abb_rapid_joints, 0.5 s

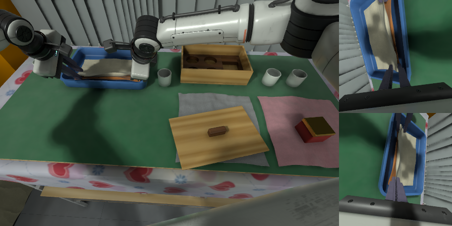R joints 93 15 -105 78 68 -53 -4, 641 4 51, 53 21 -82, 84 -23 48, 2. L joints 87 33 -93 68 79 -58 -68, 696 212 48, 46 -12 -88, -85 24 -48, 18. Torso joints 396. Base. Head -12 53. Camera 142 -16 458, 58 -13 -80, -22 -98 0
T_ROB_R: MoveAbsJ [92.9,14.5,-105.1,78.5,67.7,-52.9,-4.2], vmax, fine, tool0;
T_ROB_R: g_MoveTo 2.3;
T_ROB_L: MoveAbsJ [86.5,33.4,-92.9,67.6,78.5,-57.7,-67.8], vmax, fine, tool0;
T_ROB_L: g_MoveTo 17.6;
Set_torso [396.5];
Set_base [0.0,0.0,0.0];
Set_head [-12.4,53.3];

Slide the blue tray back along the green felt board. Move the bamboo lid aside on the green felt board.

T_ROB_R: MoveAbsJ [93.5,15.1,-104.9,79.7,67.8,-53.5,-3.8], vmax, fine, tool0;
T_ROB_R: g_MoveTo 18.3;
T_ROB_L: MoveAbsJ [86.8,33.7,-92.8,68.0,78.6,-58.1,-67.7], vmax, fine, tool0;
Set_base [0.1,0.1,0.0];
